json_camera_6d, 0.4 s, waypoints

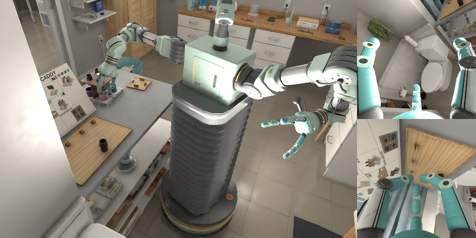R -393 -141 1261, -38 90 23, 75 44 -49, 14, tips 0 -15 147, 13 8 147, -13 7 146. L 355 52 880, -94 32 -14, -26 -37 89, 142, tips 0 82 147, 71 -41 147, -71 -41 147. Base. Camera 897, 5 -78 -63
{"right": {"position": [-0.393, -0.141, 1.261], "rotation": [0.535, 0.014, 0.845, 0.754, 0.443, -0.485], "gripper": 0.014, "thumb": [0.000, -0.015, 0.147], "index": [0.013, 0.008, 0.147], "middle": [-0.013, 0.007, 0.146]}, "left": {"position": [0.355, 0.052, 0.880], "rotation": [-0.239, -0.872, -0.427, -0.259, -0.367, 0.893], "gripper": 0.142, "thumb": [0.000, 0.082, 0.147], "index": [0.071, -0.041, 0.147], "middle": [-0.071, -0.041, 0.147]}, "base": [0.000, 0.000, 0.000]}

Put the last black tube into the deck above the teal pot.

{"right": {"position": [-0.351, 0.012, 1.166], "rotation": [0.237, -0.059, 0.970, 0.948, 0.231, -0.218], "gripper": 0.014, "thumb": [0.000, -0.015, 0.147], "index": [0.013, 0.007, 0.147], "middle": [-0.013, 0.007, 0.146]}, "left": {"position": [0.355, 0.052, 0.880], "rotation": [-0.238, -0.873, -0.427, -0.259, -0.367, 0.894], "gripper": 0.142, "thumb": [0.000, 0.082, 0.147], "index": [0.071, -0.041, 0.147], "middle": [-0.071, -0.041, 0.147]}, "base": [0.000, 0.000, 0.000]}
